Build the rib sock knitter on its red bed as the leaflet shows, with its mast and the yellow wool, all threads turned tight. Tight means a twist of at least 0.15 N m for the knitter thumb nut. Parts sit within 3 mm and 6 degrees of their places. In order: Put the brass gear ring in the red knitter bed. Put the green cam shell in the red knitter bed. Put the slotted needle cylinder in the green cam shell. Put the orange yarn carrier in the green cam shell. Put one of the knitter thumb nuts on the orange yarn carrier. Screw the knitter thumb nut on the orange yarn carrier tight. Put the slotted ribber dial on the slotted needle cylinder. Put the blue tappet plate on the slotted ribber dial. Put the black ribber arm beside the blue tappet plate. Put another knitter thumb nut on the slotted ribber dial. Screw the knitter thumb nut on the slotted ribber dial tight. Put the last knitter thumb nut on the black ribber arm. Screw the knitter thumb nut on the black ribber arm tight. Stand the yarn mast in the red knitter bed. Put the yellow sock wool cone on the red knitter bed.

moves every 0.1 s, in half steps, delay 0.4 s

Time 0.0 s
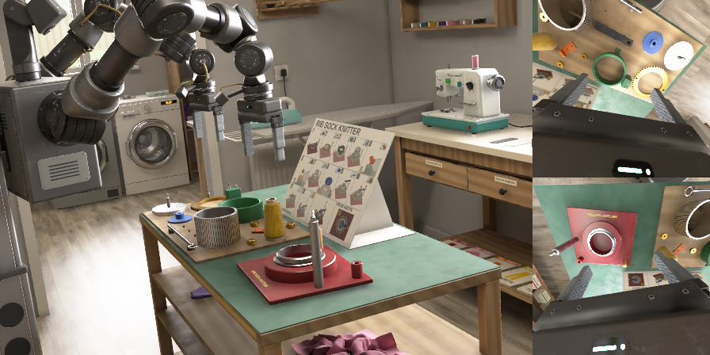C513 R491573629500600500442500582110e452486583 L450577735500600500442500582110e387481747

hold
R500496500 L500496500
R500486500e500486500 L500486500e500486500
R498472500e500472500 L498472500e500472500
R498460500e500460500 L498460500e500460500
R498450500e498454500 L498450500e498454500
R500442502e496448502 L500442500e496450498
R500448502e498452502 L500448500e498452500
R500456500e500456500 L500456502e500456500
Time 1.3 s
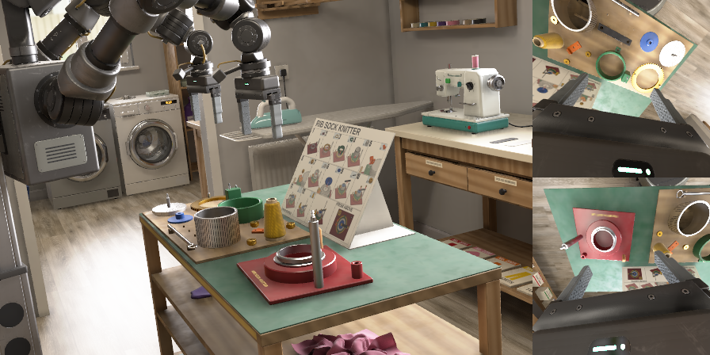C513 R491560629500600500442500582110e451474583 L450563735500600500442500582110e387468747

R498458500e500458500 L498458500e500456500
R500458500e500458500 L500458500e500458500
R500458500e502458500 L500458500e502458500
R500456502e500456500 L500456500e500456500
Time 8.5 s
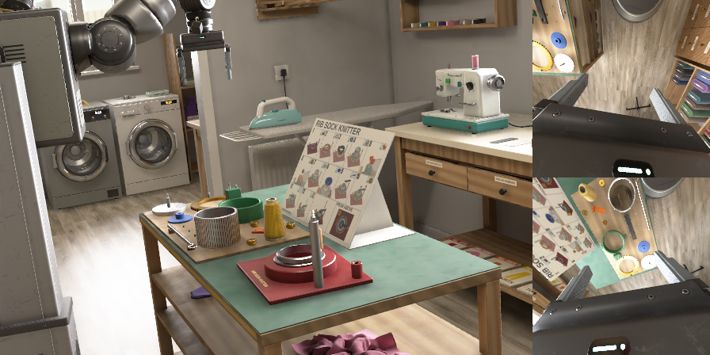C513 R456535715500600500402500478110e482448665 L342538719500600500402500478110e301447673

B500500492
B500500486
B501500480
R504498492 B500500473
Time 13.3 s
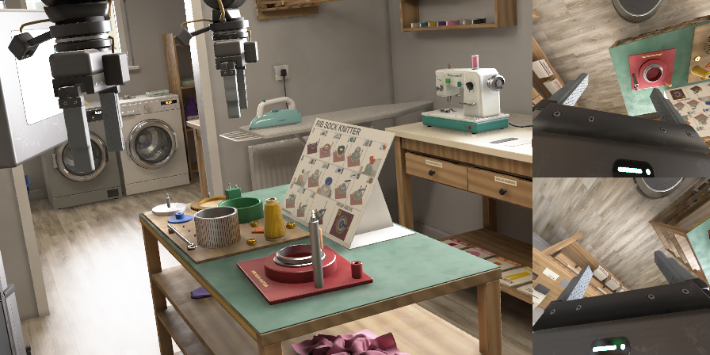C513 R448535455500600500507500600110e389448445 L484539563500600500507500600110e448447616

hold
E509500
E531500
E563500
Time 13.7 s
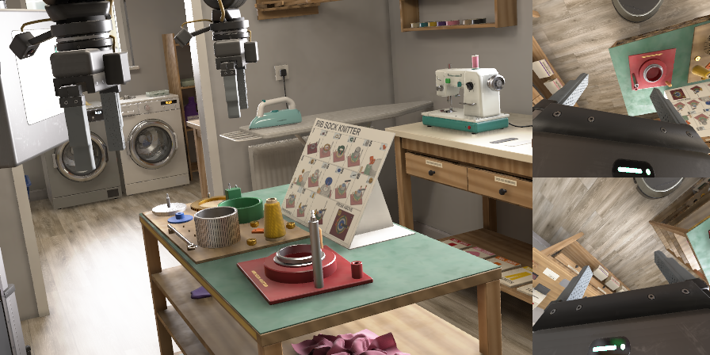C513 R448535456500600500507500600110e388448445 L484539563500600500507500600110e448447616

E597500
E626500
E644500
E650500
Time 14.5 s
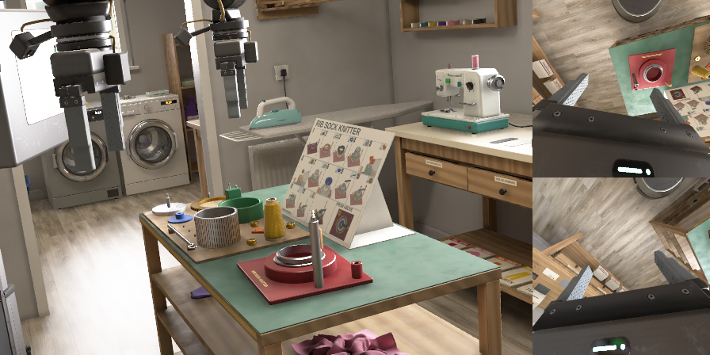C513 R448535455500600500507500600110e389448445 L484539563500600500507500600110e448447616

hold
hold
hold
hold
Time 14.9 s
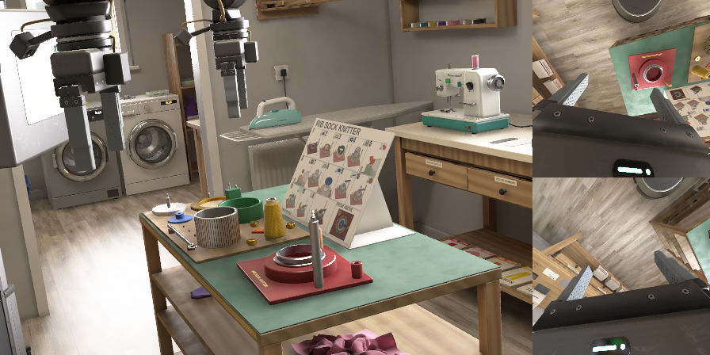C513 R448535456500600500507500600110e389448445 L484539563500600500507500600110e448447616

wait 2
L497486517500488500500
L492478540500474500500
L486496573500450500500
L481526605500430500496
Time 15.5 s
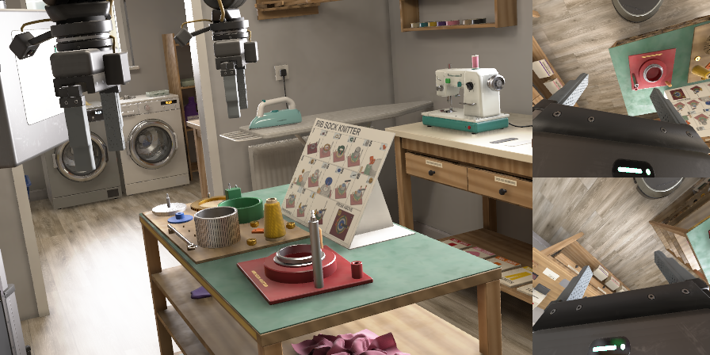C513 R448535455500600500507500600110e389448445 L484539563500600500507500600110e448447616

L479544620500420500500
L480546623500418500497
L479548620499418502500
L478546618500418500500
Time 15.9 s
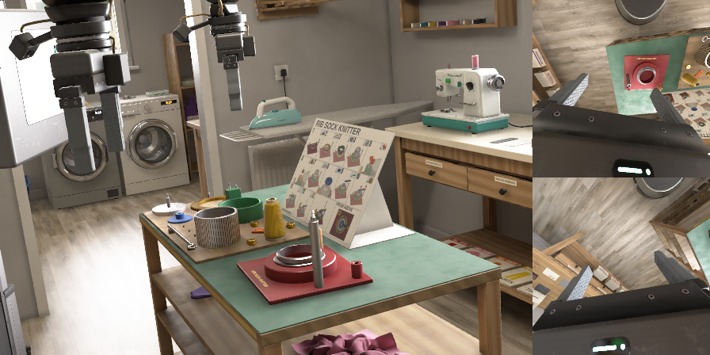C513 R448535455500600500507500600110e389448445 L482537570500600500489500599110e449444624

L477544617502418501500e509522606
L477544617502418501497e503524604
L476546618500418500500e496528605
L477546619500420500500e494540611
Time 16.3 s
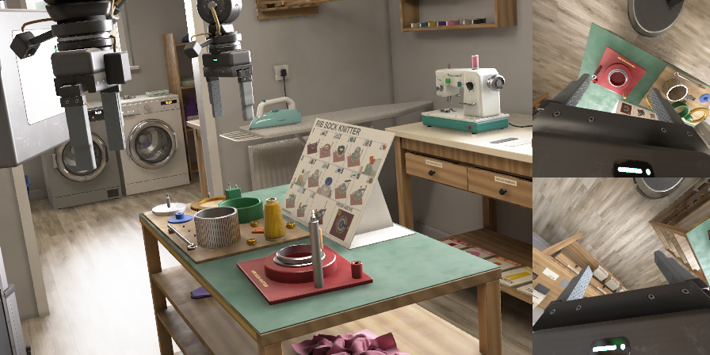C513 R448535456500600500507500600110e389448445 L478546595500600499437500577104e456447648

L477546619500418500500e493562621
L480546619500418500497e484568623
L479546618502420501500e474574622
L477544619502418501500e461570616
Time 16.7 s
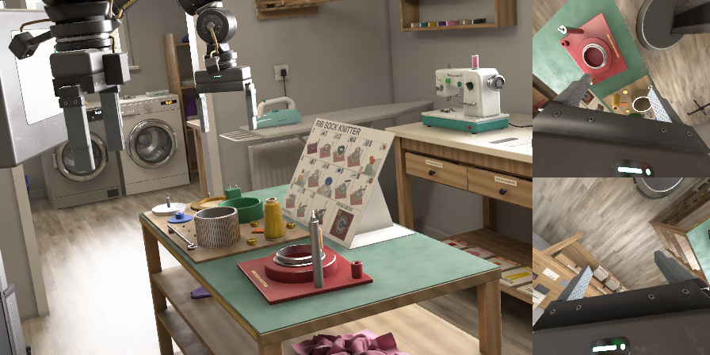C513 R448535455500600500507500600110e389448445 L474555619500600500405500530101e457453670

L477544617500418500500e449562609
L478544618500420500497e438552600
L478546618502420501500e431548592
L478546615502420501500e423558589
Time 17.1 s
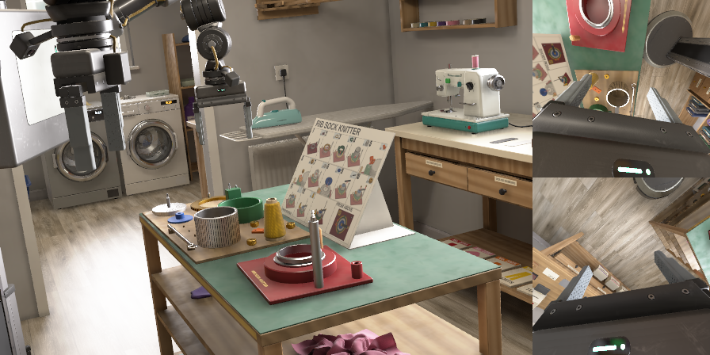C513 R448535456500600500507500600110e389448445 L469565643500600500404500472098e454466695

L480546616500420500500
L478546618501420498497
L478546618503420499500
L479544618502418501500
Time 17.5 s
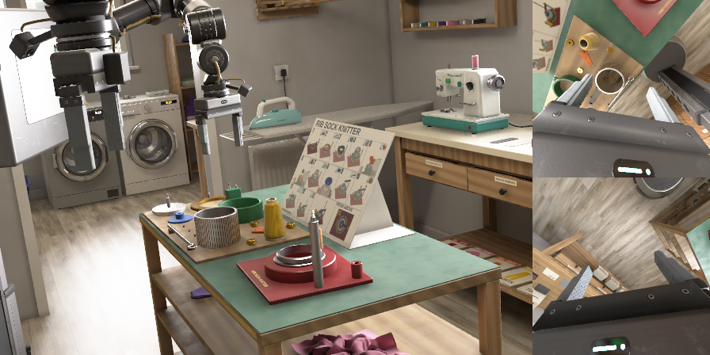C513 R448535456500600500507500600110e389448445 L465574667500600500435500424095e442478717

L478544618500418500500
L478544618501418498497e416558536
L480544616503420499500
L477546619502420501500
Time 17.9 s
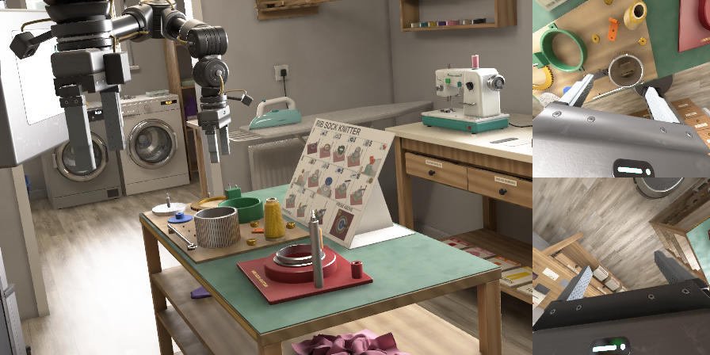C513 R448535456500600500507500600110e389448445 L460584691500600500487500401092e423491733

L481544617501420498500
L481546617501418498496
L481544617501420498500
L481544617502420501500
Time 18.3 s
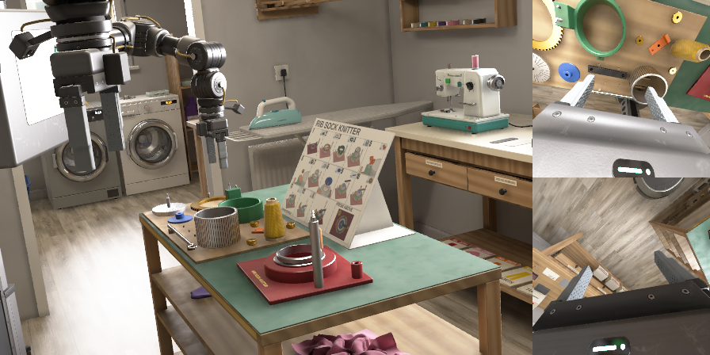C513 R448535456500600500507500600110e389448445 L456593716500600500544500410089e406501741

L482546615503420499500
L484548616503420499500
L485552615501422498500
L486554608501426498497e549532488
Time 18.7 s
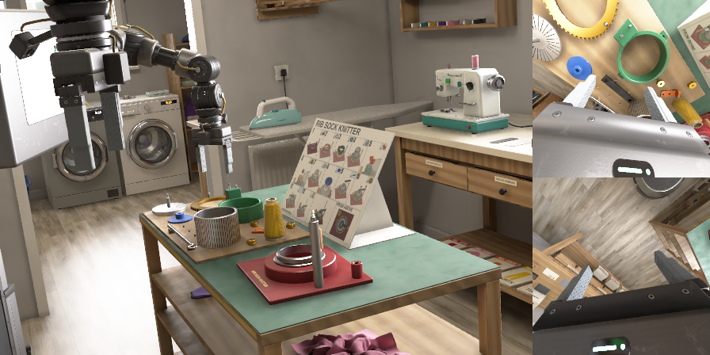C513 R448535456500600500507500600110e389448445 L451602740500600499586500450085e397506743

L489550592501438498500
L490544571501450498500
L498534543501470498500
L502526515501488498500
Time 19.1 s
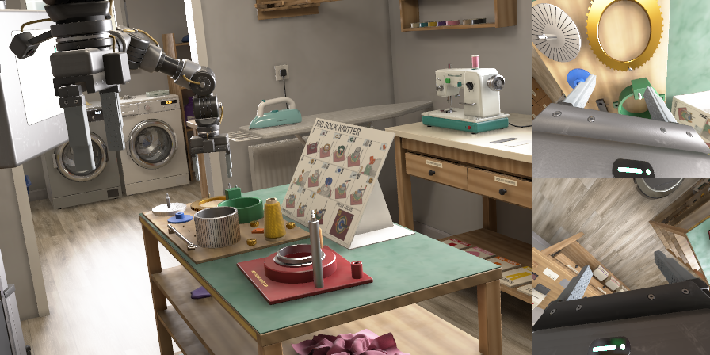C513 R448535456500600500507500600110e389448445 L447612763499600499600501504085e401508742

L503518502
L503510499
hold
hold
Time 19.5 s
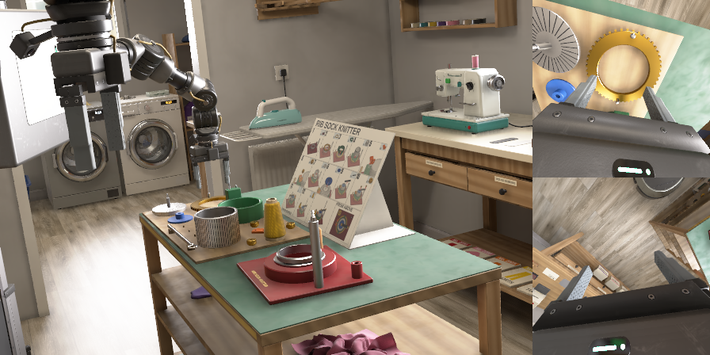C513 R448535456500600500507500600110e389448445 L444621779500600500592500539082e410515739

hold
hold
hold
hold
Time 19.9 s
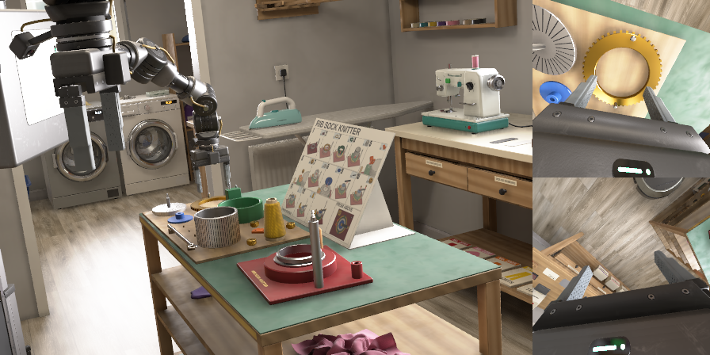C513 R448535456500600500507500600110e389448445 L444624779500600500592500540082e411517738

hold
L501500498
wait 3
L503524499502498501500
L504546500
L503552499499498502500
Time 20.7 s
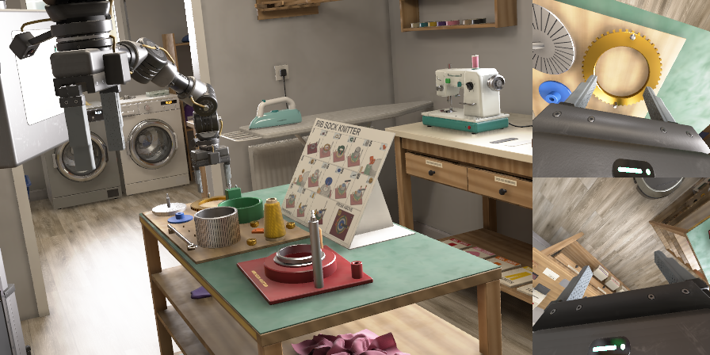C513 R448535456500600500507500600110e389448445 L445624779501600500592500540082e411517738

L502540501
L500528500
L498516499501500498528
L497506501
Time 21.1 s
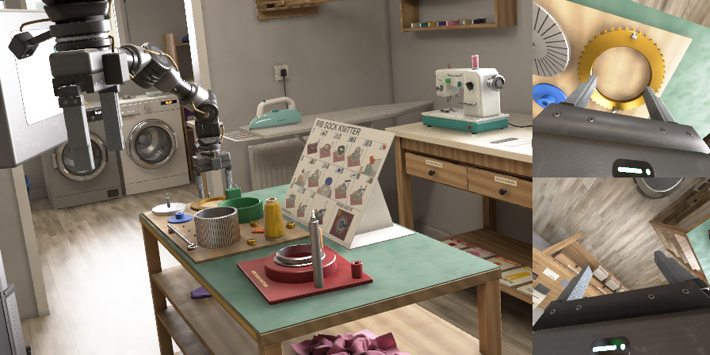C513 R448535455500600500507500600110e389448445 L445630779500600500591500541082e413521737

L499502502
L500502500
hold
hold
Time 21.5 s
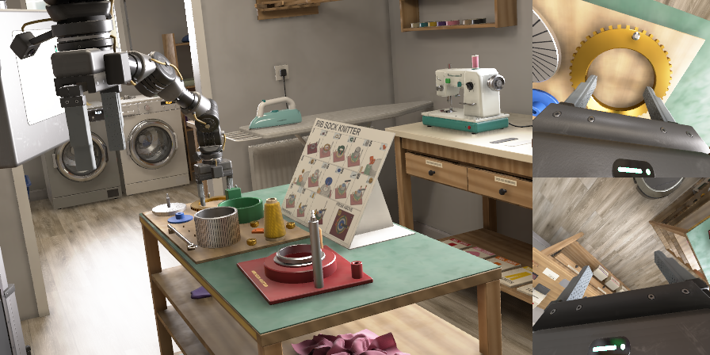C513 R448535456500600500507500600110e389448445 L445635779500600500591500541082e416527734

hold
hold
hold
hold
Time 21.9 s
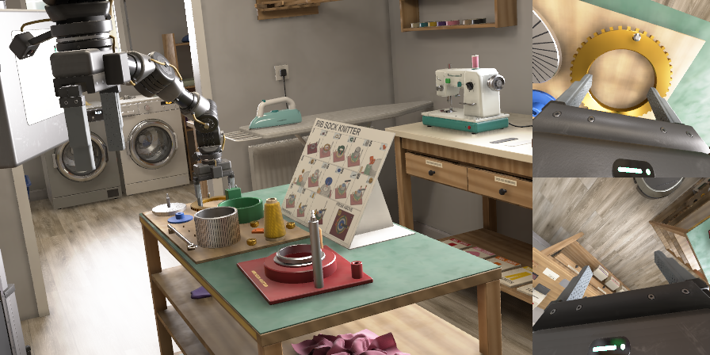C513 R448535456500600500507500600110e389448445 L445635779500600500591500542098e416527734

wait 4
L504466498500502500500
L505428491
L507392485502504501500
L505380468502508501500
L513390443501516498500
L522416420501522498500
L534452401502528501500
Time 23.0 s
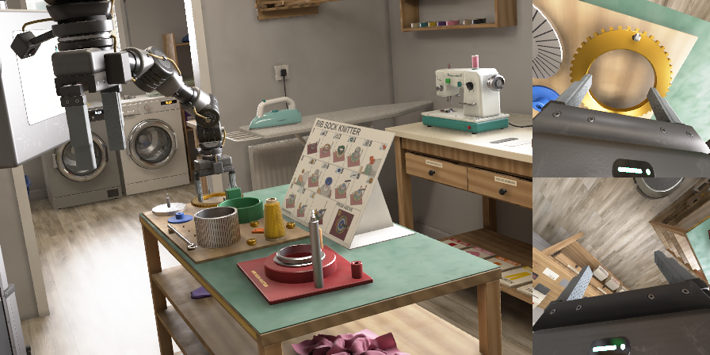C513 R448535456500600500507500600110e389448445 L446629779500600500591500541098e414521736

L541476389502532501500
L542488379503534499500
L541488378503534499500
L538486378503534499500e537492492
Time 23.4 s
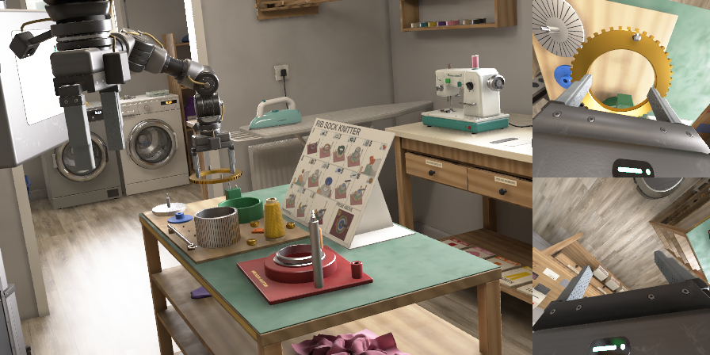C513 R448535456500600500507500600110e389448445 L448609768500600502595500531098e402509742

L538484378503534499500e552492487
L538484378503534499500e560490482
L540488379503534499500
L540488379503534499500
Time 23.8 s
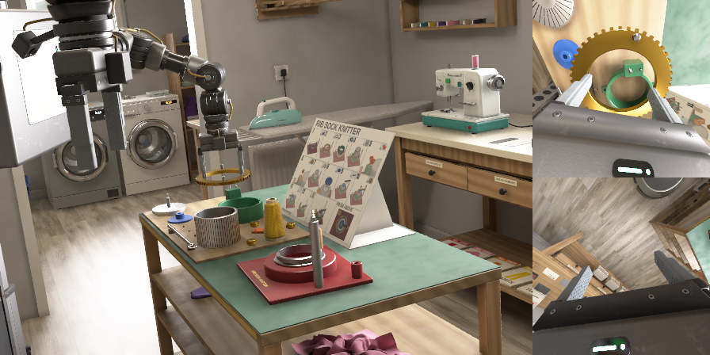C513 R448535456500600500507500600110e389448445 L457607746500600505600500508098e403508741

L539488381503534499500
L541486378503536499500
L538490378503536499500e591496445
L538494378503534499500e595494435
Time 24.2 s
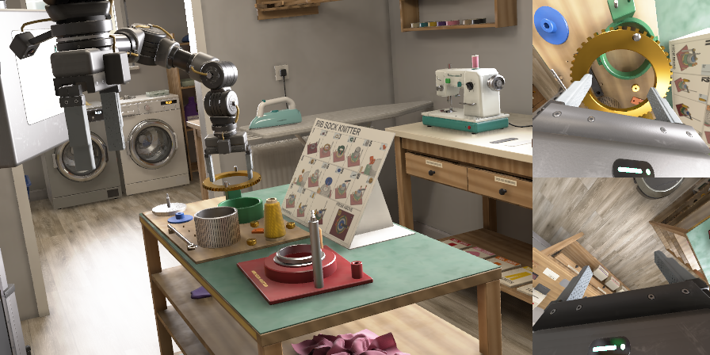C513 R448535456500600500507500600110e389448445 L465605721502600507599499484098e415506738

L539498381503534499500
L540502379504534498500
L539504381502534497500
L536506382502534497500
